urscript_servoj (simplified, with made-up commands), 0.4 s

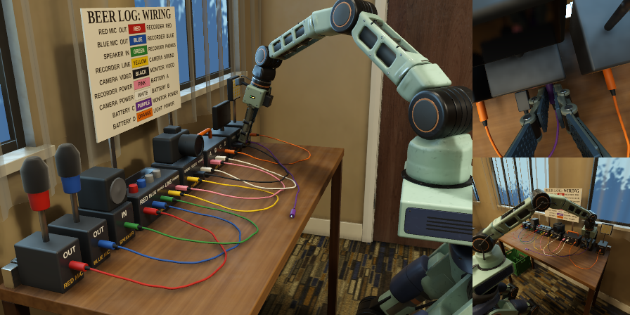R joints 44 52 14 64 1 49 -38, 624 -382 64, 32 0 -95, 0 -100 0, 11. Torso joints 280. Base. Camera 87 1077 480, 35 -89 -30, -93 -35 -3
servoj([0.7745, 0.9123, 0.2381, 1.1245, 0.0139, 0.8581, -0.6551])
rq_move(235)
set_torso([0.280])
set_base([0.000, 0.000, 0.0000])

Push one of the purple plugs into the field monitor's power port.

servoj([0.7828, 0.9036, 0.2462, 1.1447, 0.0207, 0.8343, -0.6631])
rq_move(214)
set_base([0.000, 0.000, -0.0001])
